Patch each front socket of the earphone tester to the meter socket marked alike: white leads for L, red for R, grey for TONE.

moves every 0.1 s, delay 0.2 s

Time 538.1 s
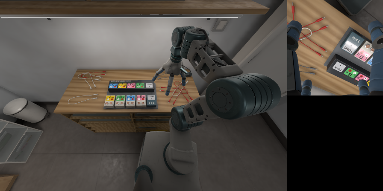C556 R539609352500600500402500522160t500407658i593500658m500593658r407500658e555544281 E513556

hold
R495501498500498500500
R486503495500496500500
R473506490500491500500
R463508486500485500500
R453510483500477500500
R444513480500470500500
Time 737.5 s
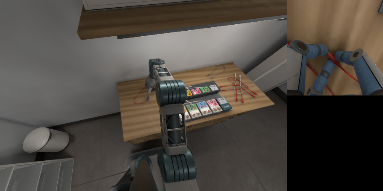C559 R518664364500600500463500407120t500467658i512500659m500606650r486500658e524573297 E578560

R500497500500523500500
R500499500500514500500
R500500500500505500500
hold
hold
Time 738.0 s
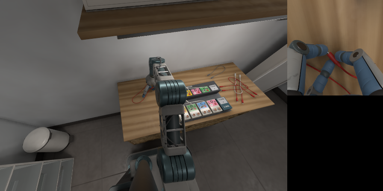C559 R518662364500600500434500425120t500467658i512500659m500606650r486500658e524572296 E578560

hold
Ri492500495m500485507r512500496
Ri489500494m500484507r511500497
Ri487500493m500481508
Ri484500491m500480507r513500495
Ri483500490m500480505r517500491
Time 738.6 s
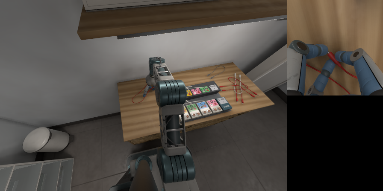C559 R518662364500600500434500425108t500467658i512500659m500594656r487500659e524572296 E578560

Ri483500490m500480504
Ri483500490m500480503
Rm500480502
Rm500480501
Rm500482500
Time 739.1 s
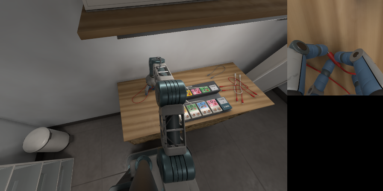C559 R518662364500600500434500425080t500467658i511500658m500566663r487500660e524572296 E578560

hold
hold
Ri496500498m500497499r507500495
Ri493500496m500480496r509500494
Ri489500495m500483498r511500494
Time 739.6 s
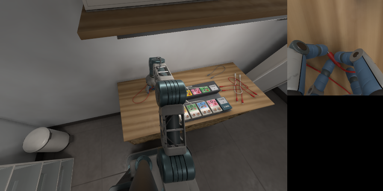C559 R518662364500600500434500425061t500467658i511500658m500547664r487500660e524572296 E578560

Ri485500492m500485498r516500491
Ri483500490m500487498r517500490
Ri483500490m500487497
Rm500487497
Ri483500490m500487497
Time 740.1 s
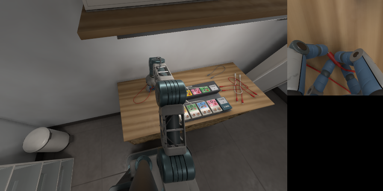C559 R518662364500600500434500425044t500467658i511500658m500530661r487500658e524572296 E578560

hold
hold
Ri493500497m500489497r510500496
Ri490500495m500485495r514500494
Ri487500493m500484494r515500493
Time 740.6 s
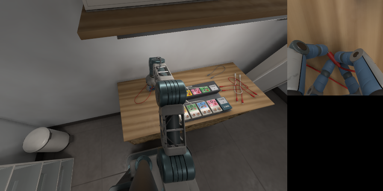C559 R518662364500600500434500425037t500467658i511500658m500523660r487500658e524572296 E578560

Ri483500490m500484493r517500491
Rm500483491r517500490
Rm500482491
hold
hold
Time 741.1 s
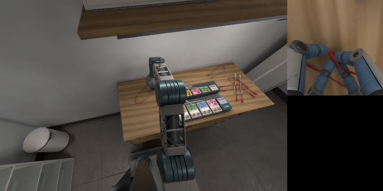C559 R518662364500600500434500425030t500467658i511500658m500516659r488500659e524572296 E578560

hold
Rt500513501i492500496m500496498r510500495
Rt500513502i489500494m500495497r514500493
Rt500514500i485500492m500492496r517500491
Rt500510498i483500490m500489494r517500490
Rt500507498m500486493
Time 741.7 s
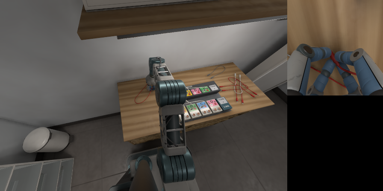C559 R518662364500600500434500425020t500478659i512500658m500517659r487500658e524572296 E578560

Rt500506498i483500490m500483492r517500490
hold
hold
hold
Rt500511494i484500491m500483491
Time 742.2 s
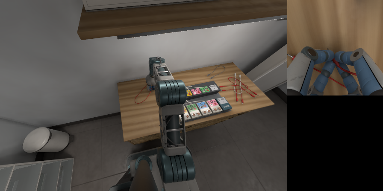C559 R518662364500600500434500425012t500484658i511500658m500516658r488500658e524572296 E578560

Rt500522486i468500477m500467477r532500477
Rt500531477i456500461m500455461r545500460
R500501499t500529480m500455462
Rt500525482r544500461
Rt500524483
R500502499
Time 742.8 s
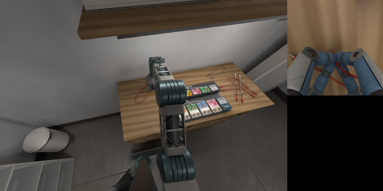C559 R518661364500600501434501425004t500491654i510500657m500514657r488500658e524572296 E578560

R500499499
R500495499
R500489499
R500484500
R500483500
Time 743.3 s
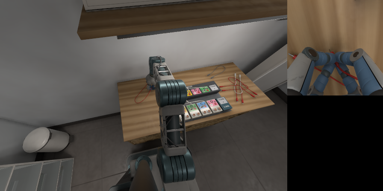C559 R518660364500600500434500425004t500491654i510500657m500514657r488500658e524571296 E578560

R500484500
R500484500
R500487500
R500493500
hold
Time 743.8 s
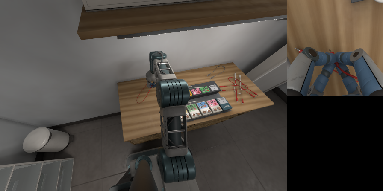C559 R518651364500600500434500425004t500491654i510500657m500514657r488500658e524569294 E578560

hold
hold
R504497491500501501500
R509495481500503501500
R514492471501505502500e506473475
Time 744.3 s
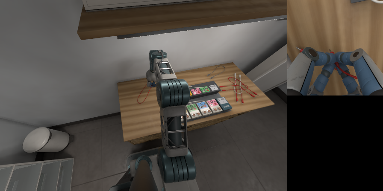C559 R518650364500600500434500425004t500491654i510500657m500514657r488500658e524569294 E578560

R516491465501506503500e508470469
R517489459501508504500e511470465
R520488456500510505500e513472463
R521489455500511506500e513476462
R521489455500511507500
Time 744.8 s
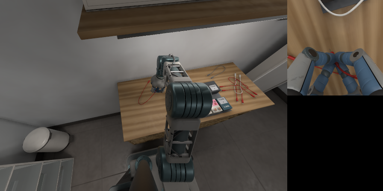C559 R525646347495600503426498433004t500491654i510500657m500514657r488500658e528555280 E578560

R521489455499512507500
R521488455498513507500
R521489455498513507500
R521489455498513508500
R522489455498514509500e502495466
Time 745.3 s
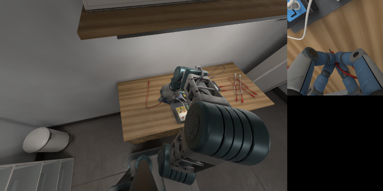C559 R536640323484599505414489450004t500491654i510500657m500514657r488500658e535544259 E578560

R522488456498514509500
R521488455497514509500
R522489455496514509500
R522489455496513509500
R522489456496513509500
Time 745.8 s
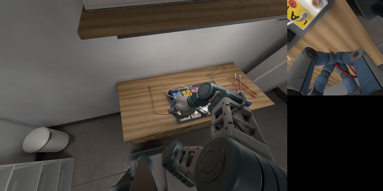C559 R546634300471595509407474474004t500491654i510500657m500514657r488500658e535542240 E578560

R524490458495513509500
R525492465495512509500
R526497494495511509500
R526500525495511508500
R526502542495510508500
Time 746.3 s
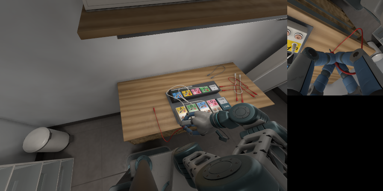C559 R557629281459590512409459498004t500491654i510500657m500514657r488500658e535543235 E578560

R524501544496510507500
R525502544496510507500
R524506543497509506500
R521517537498507505500
R516526527498506504500
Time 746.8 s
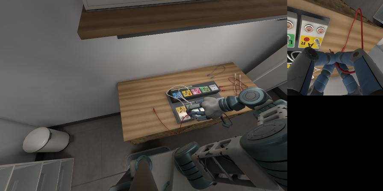C559 R570630302449585513417448518004t500491654i510500657m500514657r488500658e562544249 E578560

R509530515
R504530506
R501524501e500506507
R500518499
R500510500
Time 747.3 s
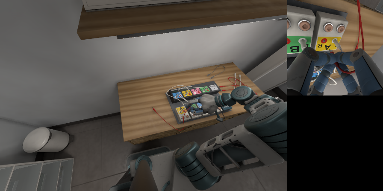C559 R575644311445583514421444525004t500491654i510500657m500514657r488500658e576551260 E578560

hold
hold
hold
hold
R501501500
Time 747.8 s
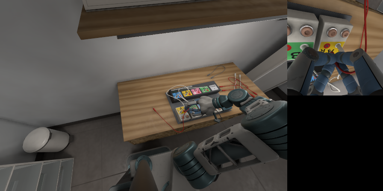C559 R575647311446583514421444524004t500491654i510500657m500514657r488500658e576552261 E578560

R501502500500500501500
R501503501
R501504500
R500505500
R500505500
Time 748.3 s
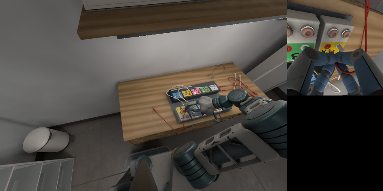C559 R575648312445583514421444524004t500491654i510500657m500514657r488500658e577553262 E578560

R500505500
R500505499
R500505499
R500506500
R499507500
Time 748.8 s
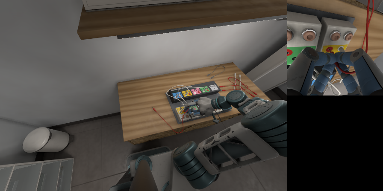C559 R576651311446583514421444524004t500491654i510500657m500514657r488500658e578553262 E578560

R499508500
R499507500
R499508500
R499510500
R499511500
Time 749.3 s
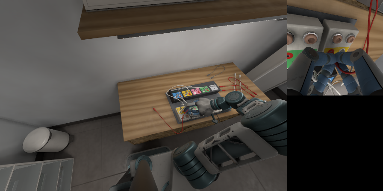C559 R576653312446583514421444524004t500491653i510500657m500514657r488500658e579554263 E578560

R499511501
hold
R499507500
R499505500
R499503500
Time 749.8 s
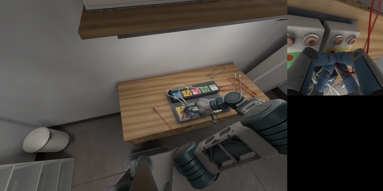C559 R576654312446583514421444524004t500491653i510500657m500514657r488500658e580555264 E578560

R499501500
R499500500
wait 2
Rt500521486i461500467m500460468r540500466
Rt500508495i479500484m500477484r522500483
Rt500492502i503500497m500500497r498500496
Rt500486504i513500500m500509500r489500500
Rt500485504i514500501m500511500r488500500
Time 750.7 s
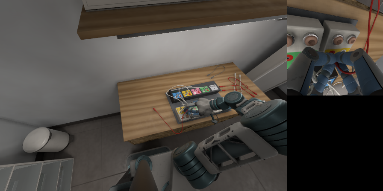C559 R575653311446583514421444524005t500490654i511500657m500514657r487500657e579554263 E578560

Rt500489503i513500502m500510501r488500502
R501500500t500497501i505500501m500505501r494500501
Ri500500501m500501501r499500501
Ri498500500
R500500500m500499500r502500500
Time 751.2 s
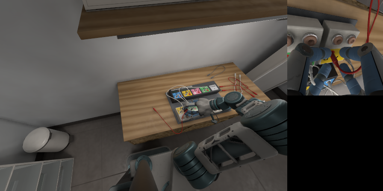C559 R575653311446583514421444524029t500477657i525500657m500525657r475500657e579554263 E578560

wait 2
Rt500499500
hold
R500494500
R500485500
R500473500
R500462500
R497457500497506501500
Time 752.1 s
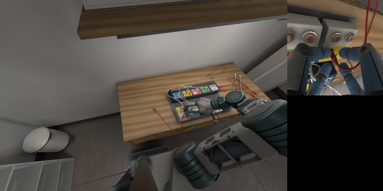C559 R575651311446583514421444525029t500476657i523500658m500524657r477500658e578553262 E578560

R492460500490516501500t500501500
R485470501483525500500
R478483503480530500500
R474492503480533500500
R475497503480534500500
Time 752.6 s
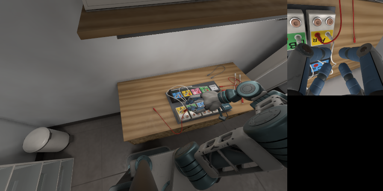C559 R572632312449585514428449547028t500477657i523500658m500524657r477500658e570548257 E578560

R476498503481534500500e470495498
R477499503481534499500
R478500502482535498500
R480501502483535498500
R481502502484536498500
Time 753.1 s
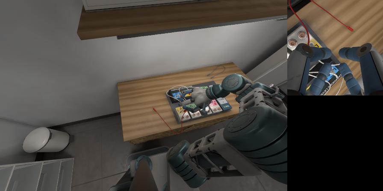C559 R560630313458590511473475593028t500477657i523500658m500524657r477500658e555544254 E578560

R480503502485536498500
R480504502486536498500
R481504502486536498500
R482505502487537497500
R482506502488537497500
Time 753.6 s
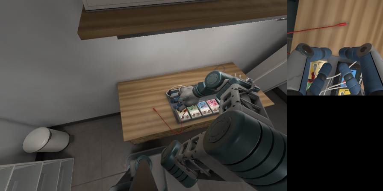C559 R550631314468594509536503593028t500477657i523500658m500524657r477500658e542543252 E578560

R482507502489537497500
R483508502489537497500
R483509502490538496500e479501501
R482510502491538496500e481501501
R482510502492538496500e486501500
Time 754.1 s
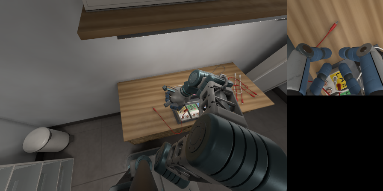C559 R541635316478597506586517548028t500477657i523500658m500524657r477500658e532543251 E578560

R483512502493538496500e489501501
R483513502493538495500e490501503
R481514502494538495500e489501505
R482516502495539495500e490502507
R481519502496539495500e490502509
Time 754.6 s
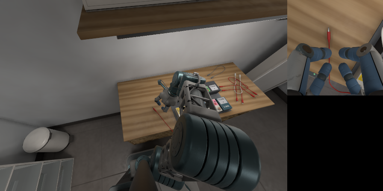C559 R532641317488599503597512479028t500477657i523500658m500524657r477500658e525543252 E578560

R483523502497535495500e491503512
R487526501498530496500e493505515
R492525500499521497500e496505514
R497521500
R499513500
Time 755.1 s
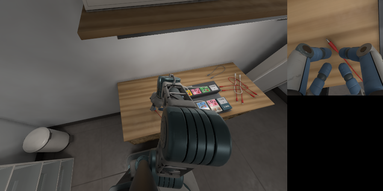C559 R523652318498600500565501424028t500477657i523500658m500524657r477500658e521545259 E578560

R500506500501500500500
R500501500
hold
hold
Rt500490500i497500500m500509499r503500500
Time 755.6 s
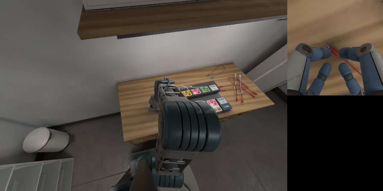C559 R522658318499600501558501419028t500477657i523500658m500524657r477500658e520546262 E578560

Rm500518504
Rt500492500i497500500m500519504r503500500
Rm500519503
Rm500520502
Rm500520501
Rm500520500
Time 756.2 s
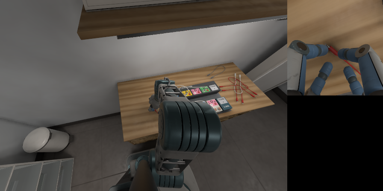C559 R522658318499600501558501419056t500467657i520500658m500542661r480500658e520546262 E578560

Rm500520499
Rm500520497
Rm500520496
Rm500520495
Rm500516496
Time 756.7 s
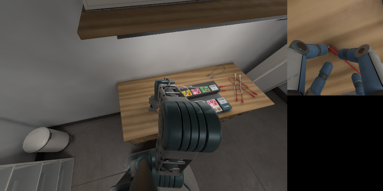C559 R522658318499600501558501419085t500467657i520500657m500571661r480500658e520546262 E578560

Rm500512497
R500503499499499500500m500509497
R501508499499497499500m500509497
R501512499m500508497
R500512499500498500500m500507498
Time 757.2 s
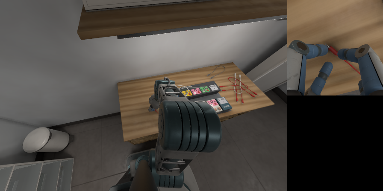C559 R522658318499600500559501419108t500467657i520500657m500594656r480500658e520547263 E578560

R500510499m500506498
R500508500m500505498
R500507500
R500506500m500502499
R500505500
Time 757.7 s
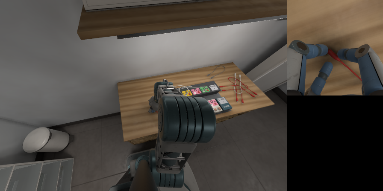C559 R522664317500600500561500421118t500467657i520500657m500605652r480500658e520548266 E578560

R500504500
hold
hold
hold
Ri492500500r508500500
Rt500499501
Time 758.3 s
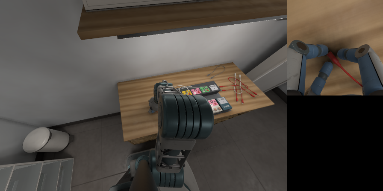C559 R522666318500600500561500421120t500468657i520500657m500606651r480500658e521549268 E578560

Ri492500500r508500500
Rt500498502i492500500r508500500
Ri492500499r508500499
R500502499t500498501i491500498r509500498
Rt500499499i486500494r514500494
